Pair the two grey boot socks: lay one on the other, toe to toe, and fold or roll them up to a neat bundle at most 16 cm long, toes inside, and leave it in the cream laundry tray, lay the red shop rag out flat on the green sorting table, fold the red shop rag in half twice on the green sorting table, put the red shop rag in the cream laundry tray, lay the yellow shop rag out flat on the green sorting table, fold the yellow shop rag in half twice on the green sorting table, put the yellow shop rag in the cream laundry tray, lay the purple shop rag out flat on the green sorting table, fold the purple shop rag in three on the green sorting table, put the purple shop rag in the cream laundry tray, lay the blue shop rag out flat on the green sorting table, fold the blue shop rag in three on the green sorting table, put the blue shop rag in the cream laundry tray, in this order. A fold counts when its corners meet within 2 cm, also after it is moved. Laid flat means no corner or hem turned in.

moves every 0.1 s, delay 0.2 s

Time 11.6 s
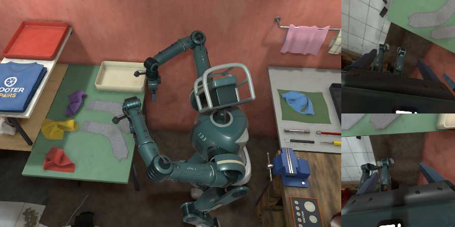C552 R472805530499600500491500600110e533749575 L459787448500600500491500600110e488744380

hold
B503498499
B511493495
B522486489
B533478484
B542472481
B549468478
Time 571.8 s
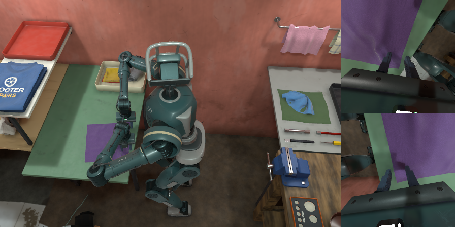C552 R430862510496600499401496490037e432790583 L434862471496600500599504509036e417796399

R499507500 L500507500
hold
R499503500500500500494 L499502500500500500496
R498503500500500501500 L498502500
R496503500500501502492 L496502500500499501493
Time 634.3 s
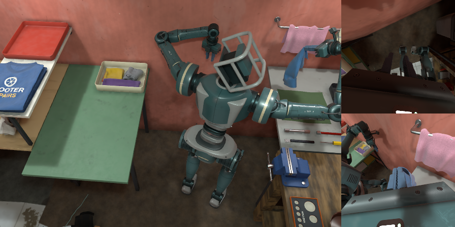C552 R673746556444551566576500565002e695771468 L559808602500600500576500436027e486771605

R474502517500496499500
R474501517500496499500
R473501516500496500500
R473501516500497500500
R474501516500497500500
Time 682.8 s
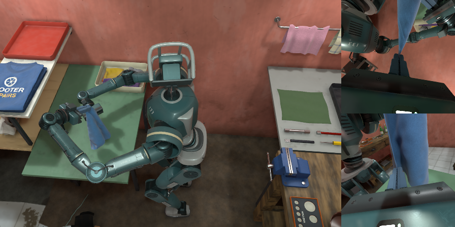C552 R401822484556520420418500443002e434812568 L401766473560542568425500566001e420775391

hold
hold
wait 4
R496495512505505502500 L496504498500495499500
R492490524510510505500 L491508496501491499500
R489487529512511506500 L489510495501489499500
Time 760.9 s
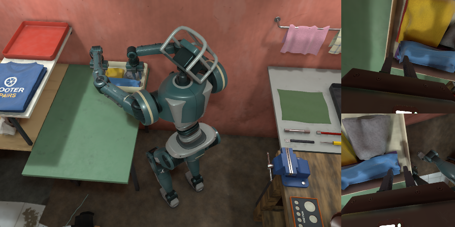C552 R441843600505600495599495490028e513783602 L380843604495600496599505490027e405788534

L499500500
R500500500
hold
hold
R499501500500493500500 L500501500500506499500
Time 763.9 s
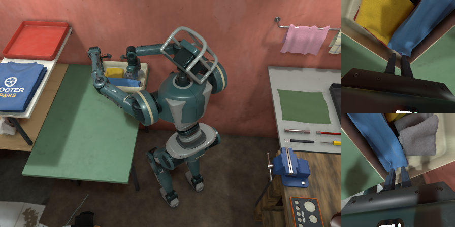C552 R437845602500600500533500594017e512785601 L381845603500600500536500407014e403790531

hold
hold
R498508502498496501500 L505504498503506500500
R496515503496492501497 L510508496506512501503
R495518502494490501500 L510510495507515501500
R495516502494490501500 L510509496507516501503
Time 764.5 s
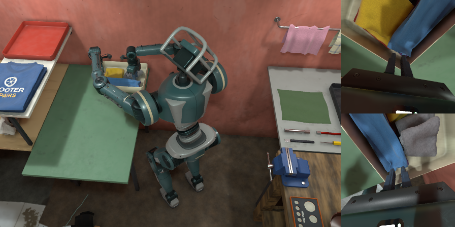C552 R437846602500600499531501595017e512786601 L382845603500600501532501405014e401790530

R497514502495490501500 L508508496507516501500
R497512501495490502500 L506507497507515501500
R498510500496492502500 L503506499505512500500e494502488
R500508501497495501500 L501506500503508500500
R501506501 L499505500502504500500
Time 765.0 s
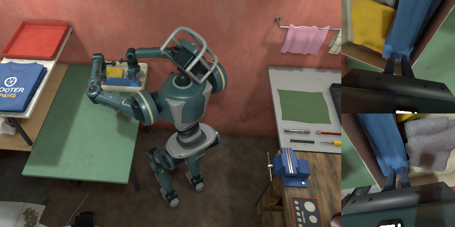C552 R435854603499599488513512599014e509792598 L386850601499599514504514401018e394795518

R501505500500499500500 L498505500
R501504500 L497504500
R502504500 L498503501
R503503500 L497503501
R504503500e503497504 L496502501
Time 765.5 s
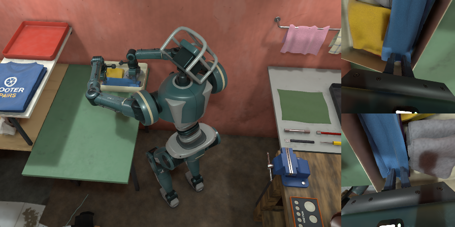C552 R435858603499599486507514599014e509794597 L386853601501598518496518402018e394796516

R504503500e503497504 L495503500
R503502500e503499503 L496502501
R504502499e503501503 L497503501
R504502500e504501503 L497503501
R504502500e503501503 L498504500
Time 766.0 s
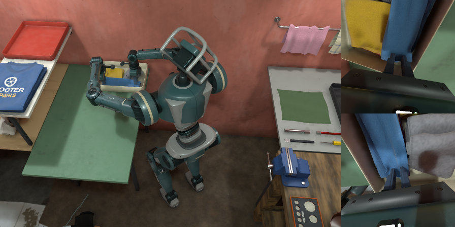C552 R437859603499599486508514599014e510793599 L384854601501598518496518402018e394797517

R503502500e503502502 L498504501
R503502500 L498503501
R503503500 L498503501
R503502499 L498503500
R503502499 L498502500
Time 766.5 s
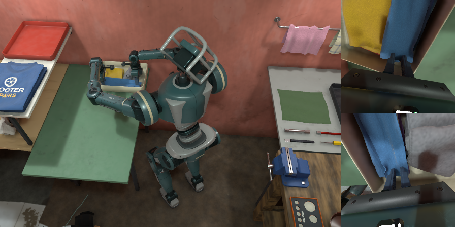C552 R439860603499599486508514599014e512794600 L383856602501598518496518402018e395797518

R502502500 L496502501
R502502500 L495502501
R501501500499500500500 L495501501
R501501500498500500500 L496500500
R501501500497500500500
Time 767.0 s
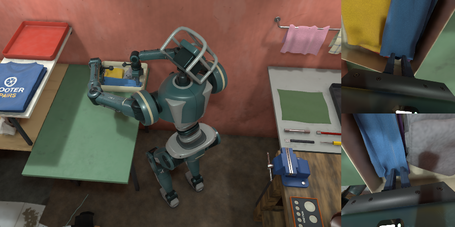C552 R440861603499599486508514599014e514795601 L381857602501598518496518402018e395798519

R500502500497500500500
R500502500497500500500 L500500500
R500501499498500500504
hold
R500501499501500500503
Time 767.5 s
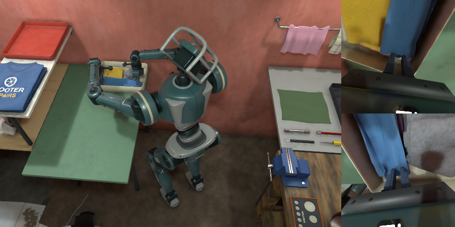C552 R440861603498598482508518598014e514796601 L380857602501598518496518402018e395797519

R500502498502500499500
R501502498503500499503
R500501498
R500501499501500500503
R500501498501500500500
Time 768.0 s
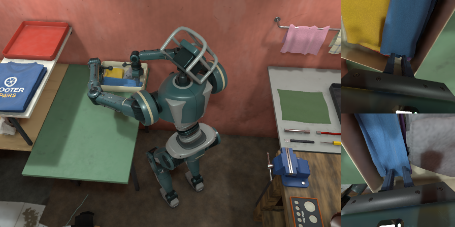C552 R440861602499599483508517598023e514795601 L380857602500598518496518402018e395797519

R500501498502500500503
R500501498
R500501499502500500503
R500501498
R500501498502500500503
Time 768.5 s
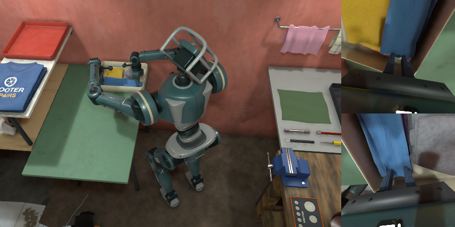C552 R440861601499599486507514599029e514795601 L380857602501598518496518402018e395797519

hold
R500501499501500500503
R500501498501500499500
R500501498501500499503
R500501498501500500500
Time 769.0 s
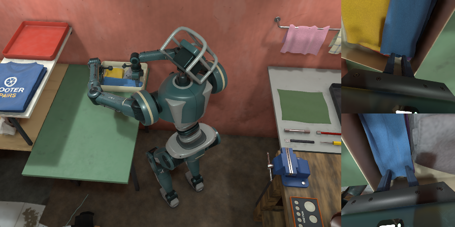C552 R440861600499599489507511599038e514795601 L380857602500598518496518402018e395797519

R500501498501500500503
hold
R500501499501500500500
R500500499
R500500499
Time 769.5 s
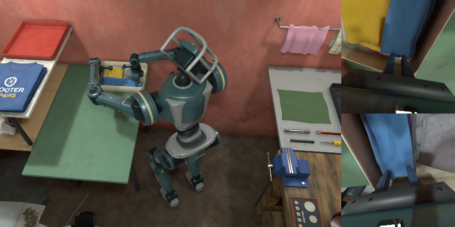C552 R440862599500600491508509599044e514794601 L380857602500598518496518402018e395797519

hold
hold
hold
hold
R500501499
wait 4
R500495500 L500494500
R500489500500501500497 L500489500499500500500
R499485500501503500500 L500485500497497500500
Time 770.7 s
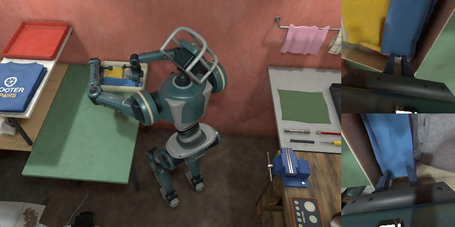C552 R440862599499600492508508599044e514794601 L380857602500598518496518402018e395797519

R498484501502505500496 L501485500495493500503
R497482501503507499500 L502486499493491499500
R495481501504508499497 L503486498492490499500
R493479500505508499500 L504486497491489499500
R493480500504508499500e493483496 L504486497492490500500
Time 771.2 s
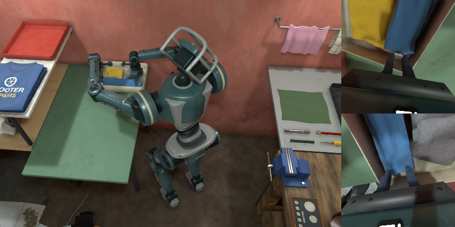C552 R439854599499600494514506599038e514790602 L380850602500599511505511401021e397794522

R495487500502505500500e493489497 L503492498495494500500
R498495501501502500500 L501497499
hold
R500501500
hold
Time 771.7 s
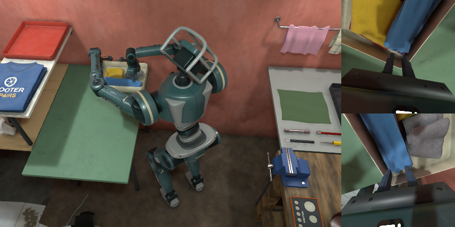C552 R436846599500600500525500597035e511785600 L382845601500600500518500402021e400790527

hold
L500501500499493500500
L500501500499486501503
L501501500499483501500
L500501500499483501500
L500501501499484501500
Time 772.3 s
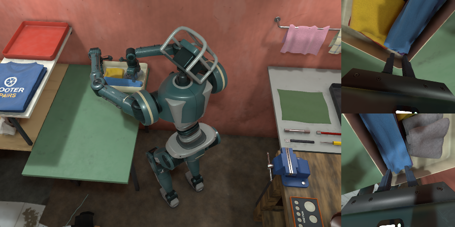C552 R436846599500600500525500597035e511785600 L382845601500600499528499404021e400790528

L501501501499484501500
L501500500499484501500
L501500500499484501500
L501501500499483501500
L501501500499483501503
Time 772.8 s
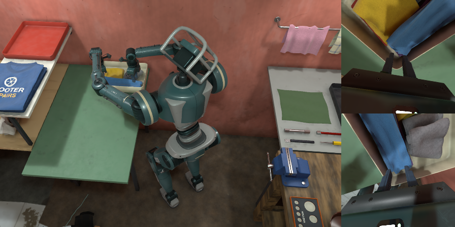C552 R436846599500600500525500597035e511785600 L382846601498600497555499417024e401791529

L500501500499484501500
L500501500499484501500e502497504
L500501500499484501500
L501500501499484501500
L501501500498484501500
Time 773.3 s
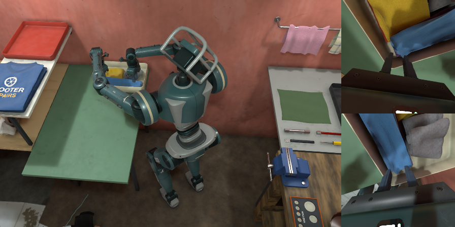C552 R436846599500600500525500597035e511785600 L382846601498600495578498438027e402791531

L501501500498484501500
L501501500499484501500
L501501500499483501503
L501501500499483501500
L500501500499484501500
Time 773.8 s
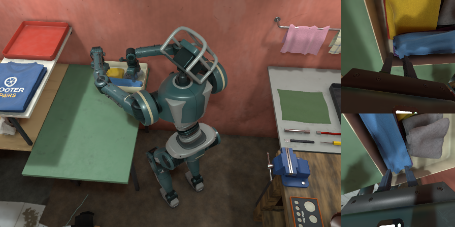C552 R436846599500600500525500597035e511785600 L383846601498600492593499464027e404790533

L500501500499484501500
L501501500499485501500
L501501500499491501500
L500500500500497500500
hold
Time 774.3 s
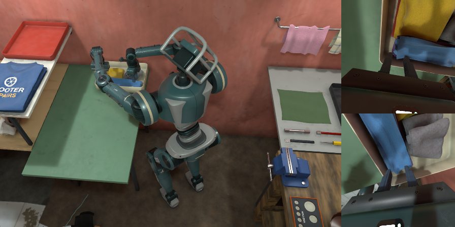C552 R436846599500600500525500597035e511785600 L383847601499599490600500493030e406791535

hold
R501498481497496500507 L498501507503501504500
R502495462493492501514 L497503514505502507497
R502495460492490502500 L498505514506503508500
R501499470492490502507 L498507511507503508500
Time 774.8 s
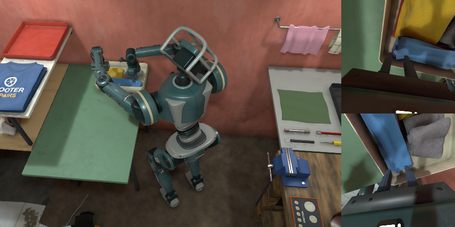C552 R437846596500600498523502597036e511785600 L383847602497600491600502496030e406791535

R500511483493492501500 L498510506505502506500
R500523492496495500500e499512498 L499512502503501504500e495504494
R500533498498498500500e499516496 L499514501e498502497
R499536500e498518496 L499513500e501503499
R500529500e499514496 L500511500e502506500
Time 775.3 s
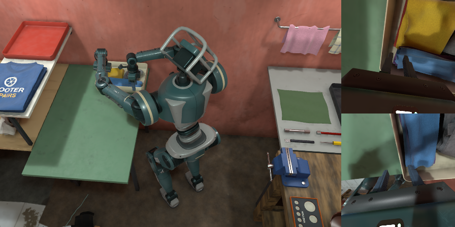C552 R437850583499599486508514599052e512790600 L382852607485599500599515492027e405793533

R500518500 L500508500
R500508500
hold
hold
hold
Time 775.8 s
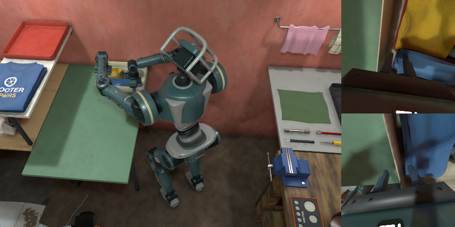C552 R437862583499599486507514599052e511796599 L382856607485599501599515492027e405795533

L501500500500500501497
L502500500501500502495
L502501500501500503500
L501501500500500503497
L501500500
hold
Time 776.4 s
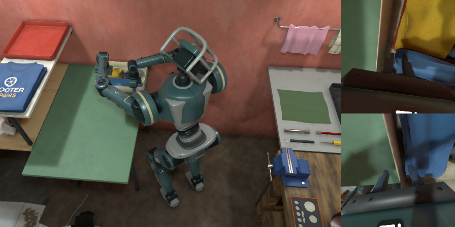C552 R437862583499599486507514599052e511796599 L382856607483598502598518492022e404795532

L501500500
L502500500500500500495
hold
L501500500500500500497
L501500500
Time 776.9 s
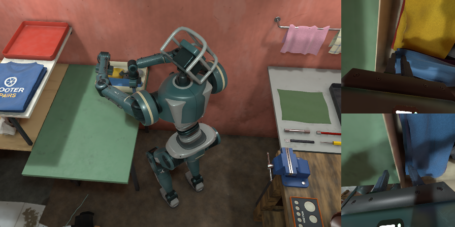C552 R437862583499599486507514599052e511796599 L383856607481598502598519492014e404795532

L501500500500500500497
L501500500
L502500500
L502500500
L502500500500500500497
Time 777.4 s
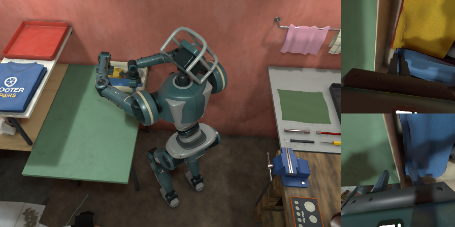C552 R437862583499599486507514599052e511796599 L384856607481598502598519492006e404795531

hold
L501500500500500500505
hold
L501500500500500500495
hold
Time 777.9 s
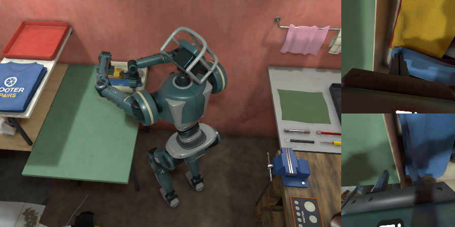C552 R437862583499599486507514599052e511796599 L385856607481598502598519492003e404795531

hold
hold
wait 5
L499499501500501499500
L498498502499502498500
L498498502499502497500
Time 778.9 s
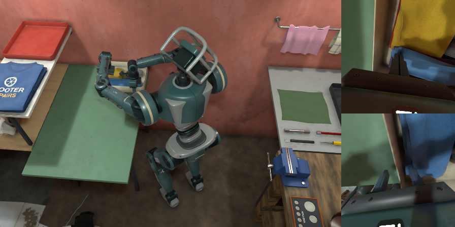C552 R437862583499599486507514599052e511796599 L385856607481598502598519492001e404795531

L498499502499502497500
L498499503500502498500
L498499504500502498500
L498500504500503498500
L498500504499503498500
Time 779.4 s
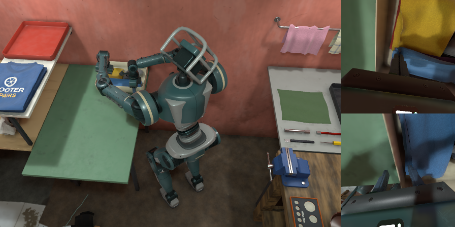C552 R437862583499599486507514599052e511796599 L384855608485599501598515488001e405795533

L498500505499502498500
L498500505499502497500
L498501506500503497500
L499501505500502498500
L499501503500501499500
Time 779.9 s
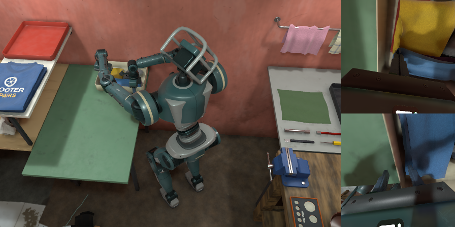C552 R437862583499599486507514599052e511796599 L383855610490599501598510484001e410794538

hold
hold
L500500500
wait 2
L500502500
L500503501
L500503501500500501500
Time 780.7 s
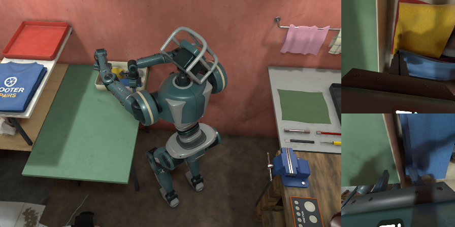C552 R437862583499599486507514599052e511796599 L382855611491600501598509482001e413793541

L500502501
L499502500500500501500
L500502500500500501510
L500501500500500501505
L499500500500500500507
